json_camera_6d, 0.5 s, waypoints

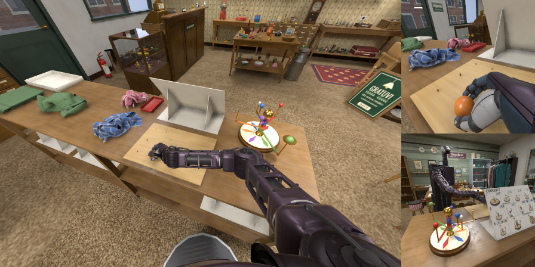R -233 104 659, -71 49 51, -2 -73 68, 34, tips 12 16 105, 20 62 106, 5 62 106, -8 34 55, -18 33 50. Base. Head -10 47. Camera 590, 0 -68 -73
{"arm": {"position": [-0.233, 0.104, 0.659], "rotation": [-0.706, -0.471, -0.528, -0.022, -0.731, 0.681], "gripper": 0.034, "thumb": [0.012, 0.016, 0.105], "index": [0.020, 0.062, 0.106], "middle": [0.005, 0.062, 0.106], "ring": [-0.008, 0.034, 0.055], "little": [-0.018, 0.033, 0.050]}, "base": [0.000, 0.000, 0.000], "head": [-0.174, 0.820]}

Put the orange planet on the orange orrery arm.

{"arm": {"position": [-0.233, 0.105, 0.659], "rotation": [-0.706, -0.471, -0.528, -0.022, -0.731, 0.682], "gripper": 0.016, "thumb": [0.013, 0.025, 0.103], "index": [0.019, 0.057, 0.104], "middle": [0.005, 0.056, 0.104], "ring": [-0.008, 0.034, 0.053], "little": [-0.017, 0.033, 0.048]}, "base": [0.000, 0.000, 0.000], "head": [-0.174, 0.820]}
